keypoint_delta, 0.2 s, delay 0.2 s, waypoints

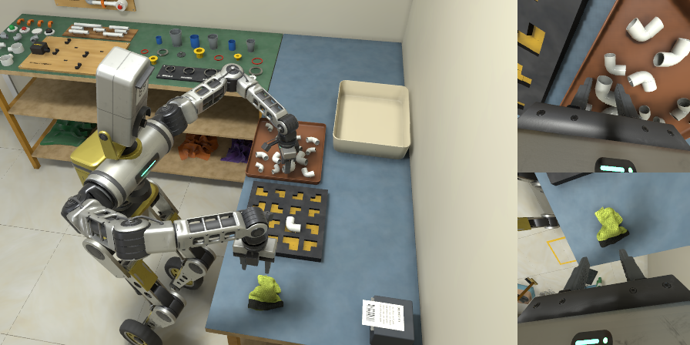R -27 1108 675, 0 100 0, 98 0 -19, 55. L 82 1254 1207, -1 100 0, -19 0 98, 42. Base. Camera 1292, -1 73 68, 100 2 0

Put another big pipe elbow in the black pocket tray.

R501501500500500500500500500 L500510500500500500501500500 B500500500
